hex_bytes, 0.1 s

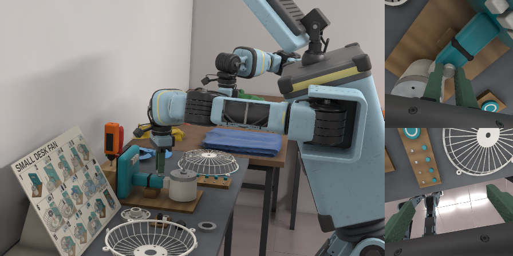R 143 502 2028, 0 100 0, 19 0 98, 110. L -79 625 1792, 0 100 0, -32 0 95, 19. Base. Camera 734, 1 26 97, 100 -5 0

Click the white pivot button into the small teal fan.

800800800800800800000803802848800800800EBD800800800
